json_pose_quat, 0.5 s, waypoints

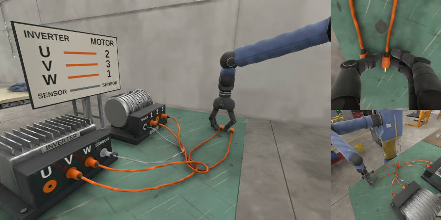R 734 -528 22, 0 -1 -100, 98 18 0, 25, tips 0 -24 176, 15 23 178, -15 24 178. Base. Camera 360 299 389, 67 -68 -30, -71 -70 1
{"arm": {"position": [0.734, -0.528, 0.022], "rotation": [0.002, 0.639, 0.769, -0.001], "gripper": 0.025, "thumb": [0.000, -0.024, 0.176], "index": [0.015, 0.023, 0.178], "middle": [-0.015, 0.024, 0.178]}, "base": [0.000, 0.000, 0.000]}

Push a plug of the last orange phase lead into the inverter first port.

{"arm": {"position": [0.733, -0.528, 0.020], "rotation": [0.003, 0.639, 0.769, 0.000], "gripper": 0.016, "thumb": [0.000, -0.020, 0.177], "index": [0.015, 0.018, 0.179], "middle": [-0.015, 0.018, 0.178]}}
